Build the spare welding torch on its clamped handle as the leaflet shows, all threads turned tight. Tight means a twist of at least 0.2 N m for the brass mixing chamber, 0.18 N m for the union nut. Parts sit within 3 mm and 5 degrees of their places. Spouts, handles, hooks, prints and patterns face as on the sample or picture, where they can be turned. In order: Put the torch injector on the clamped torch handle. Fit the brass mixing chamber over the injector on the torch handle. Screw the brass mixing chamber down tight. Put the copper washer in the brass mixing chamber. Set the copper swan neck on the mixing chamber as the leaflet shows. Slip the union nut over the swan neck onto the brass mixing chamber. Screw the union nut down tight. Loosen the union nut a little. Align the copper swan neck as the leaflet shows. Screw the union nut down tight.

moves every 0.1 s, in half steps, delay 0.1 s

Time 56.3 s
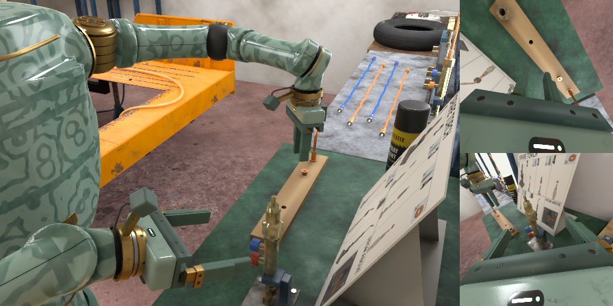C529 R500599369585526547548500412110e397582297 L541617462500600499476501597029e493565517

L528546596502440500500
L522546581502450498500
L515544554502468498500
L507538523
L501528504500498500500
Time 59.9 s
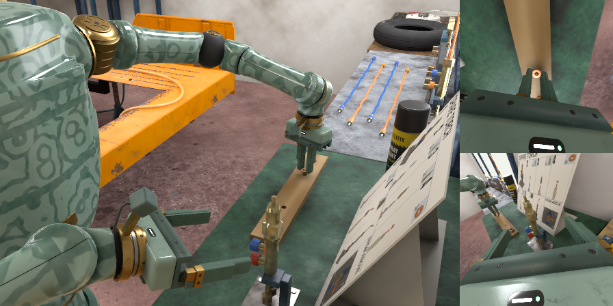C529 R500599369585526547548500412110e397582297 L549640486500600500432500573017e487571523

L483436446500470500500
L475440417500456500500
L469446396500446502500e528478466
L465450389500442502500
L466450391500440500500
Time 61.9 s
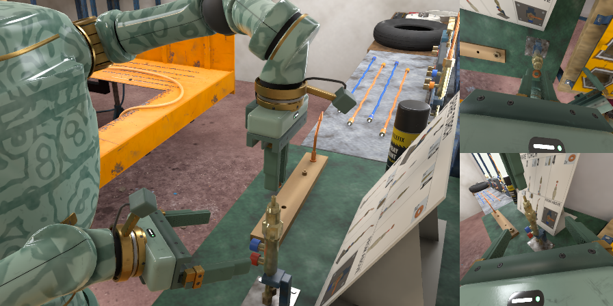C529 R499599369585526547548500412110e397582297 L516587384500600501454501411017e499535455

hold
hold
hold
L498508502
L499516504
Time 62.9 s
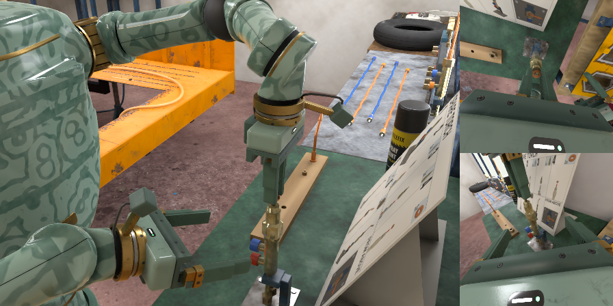C529 R499599369585526547548500412110e397582297 L516591384500600500455500411017e500538456

hold
L498506500
L498514500
L500516500
L500512500
hold
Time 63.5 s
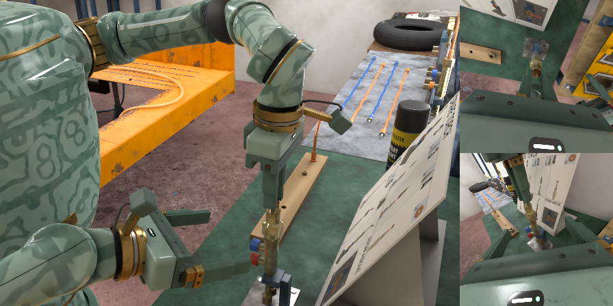C529 R500599369585526547548500412110e397582297 L516594384500600500454500411017e500539456

hold
L500502500502500500510
hold
hold
hold
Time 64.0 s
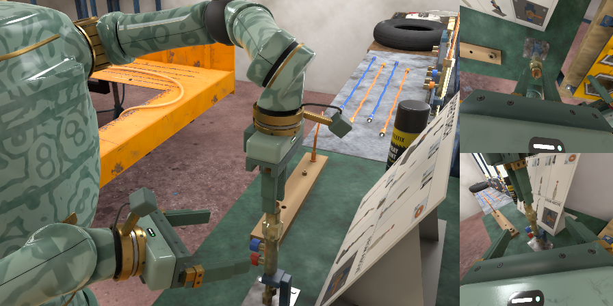C529 R500599369585526547548500412110e397582297 L516595384500600500455500411027e500540455

L498494502
L498476502
L498456502498498500503
L503444514500494500500
L511448533500488500500
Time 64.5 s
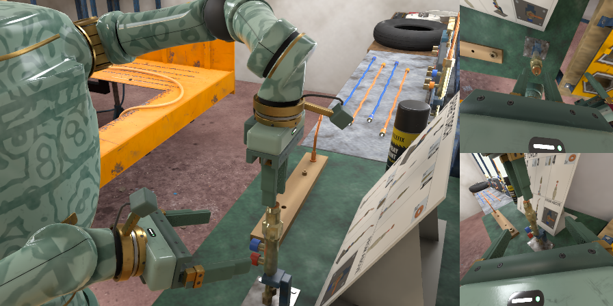C529 R500599369585526547548500412110e397582297 L516589385500600500456500410030e500535456

L523478565500476500500
L533510595500466500500
L539526611500462500500
L539526611500460500500
L536526609502460502500
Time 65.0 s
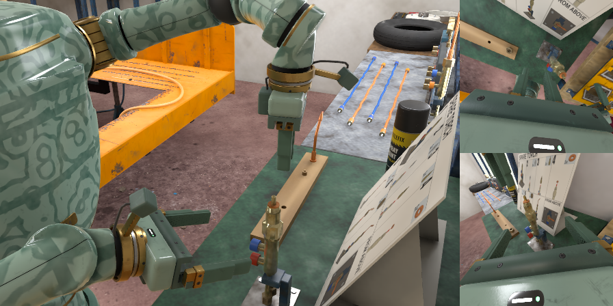C529 R500599369585526547548500412110e397582297 L523587404501600499479499402030e502533474

L536526609502460502500
L536526609502460500500
L537526611502460500500
L537526611500460500500
L537526611500460500500
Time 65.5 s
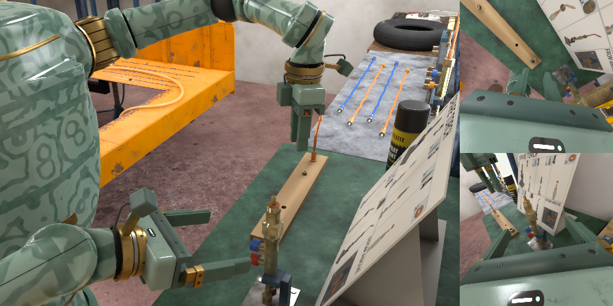C529 R500599369585526547548500412110e397582297 L534594434500600500517500401030e499537498

L537528611502460500500
L536526609502462500500
L538526609502460500500
L537526611502460500500
L536526609502460500500
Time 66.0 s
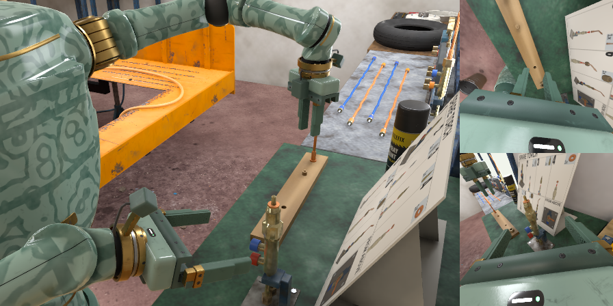C529 R500599369585526547548500412110e397582297 L544602465500600499553500415030e493544516

L537526611502460500500e483512526
L536526609502462500500e486510521
L536524609500462500500e491512514
L532524598500464500500
L526520580502470498500
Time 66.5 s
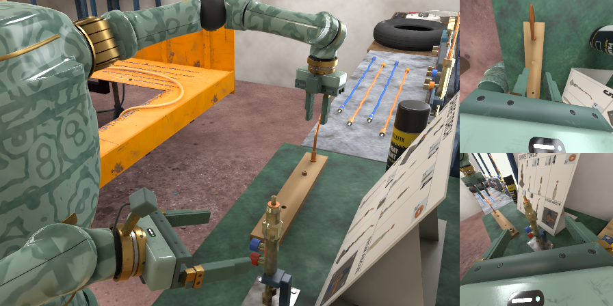C529 R499599369585526547548500412110e397582297 L555610495499600499581500441030e489548523

L516520550502482498500
L508520521502492500500
L503512505
L500504500
L500500500500500498500
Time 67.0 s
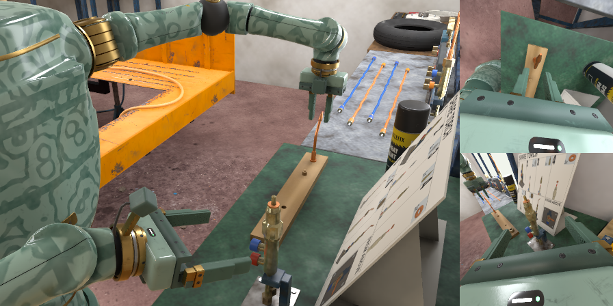C529 R500599369585526547548500412110e397582297 L559615507499600500589501455030e489551523

hold
hold
L498512498500498500500
L496526499
L496536499500498500500
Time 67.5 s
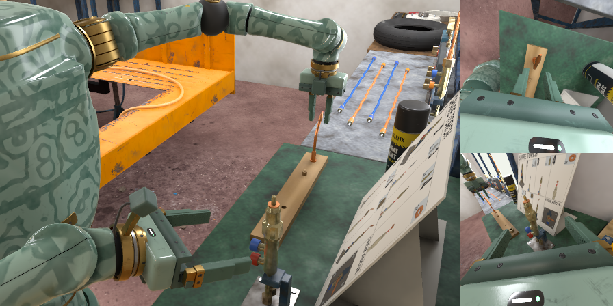C529 R500599369585526547548500412110e397582297 L559616507500600500589500455030e489551523

L498538498500498500500
L498530500
L498520500
L498514500
L500508500500500500495
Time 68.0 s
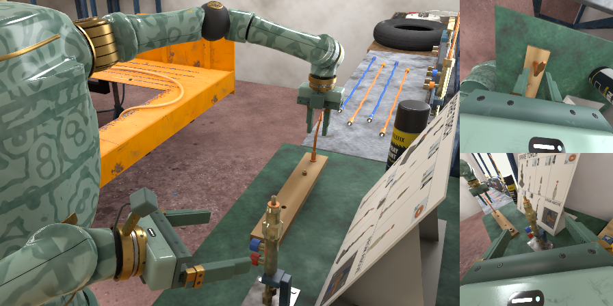C529 R500599369585526547548500412110e397582297 L559625507500600500590500456030e490554522

hold
L500500500500500500495
hold
L498498500500500500495
hold
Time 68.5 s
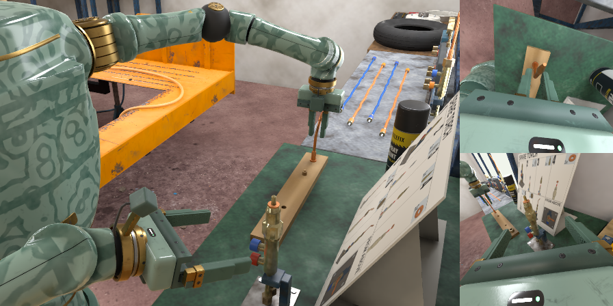C529 R500599369585526547548500412110e397582297 L559626507500600500590500457020e490554522

L500498500500500500495
hold
L498500500500500500497
L498500500
L498500500500500500497
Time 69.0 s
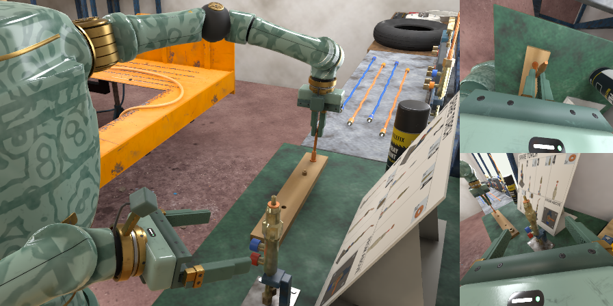C529 R500599369585526547548500412110e397582297 L559626507500600500590500457006e490554522

hold
hold
L500478498
L496456491500506500500
L486448460500528498500
